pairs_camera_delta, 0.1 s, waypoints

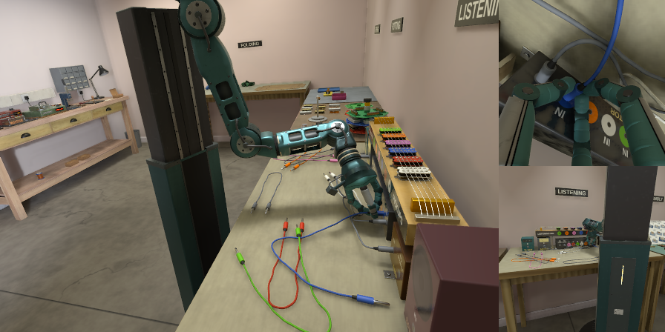R 347 127 820, 45 87 20, 13 -28 95, 8, tips 0 -18 152, 8 5 150, -8 4 149. Base. Camera 505, -10 -92 -38

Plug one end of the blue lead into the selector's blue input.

position x=+9 y=+0 z=-2 rotation rx=-0.2 ry=+0.1 rz=-1.6 grip=-3 thumb thumb_x=+0 thumb_y=+0 thumb_z=-1 index index_x=+6 index_y=+4 index_z=+1 middle middle_x=-6 middle_y=+4 middle_z=+2 | base forward=+0 left=+0 turn_left=+0.0
